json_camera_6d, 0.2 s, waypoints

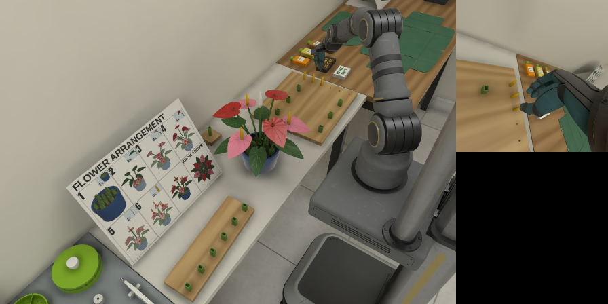R 356 -340 1426, 6 68 73, -12 -72 69, 22, tips 13 22 105, 18 57 105, 4 57 105. Base. Camera 980, -7 -67 -74
{"arm": {"position": [0.356, -0.340, 1.426], "rotation": [-0.991, 0.132, -0.036, -0.120, -0.717, 0.687], "gripper": 0.022, "thumb": [0.013, 0.022, 0.105], "index": [0.018, 0.057, 0.105], "middle": [0.004, 0.057, 0.105]}, "base": [0.000, 0.000, 0.000]}

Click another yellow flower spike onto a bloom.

{"arm": {"position": [0.375, -0.334, 1.455], "rotation": [-0.995, 0.099, 0.005, -0.070, -0.735, 0.675], "gripper": 0.022, "thumb": [0.013, 0.022, 0.104], "index": [0.018, 0.057, 0.105], "middle": [0.004, 0.057, 0.105]}, "base": [0.000, 0.000, 0.000]}
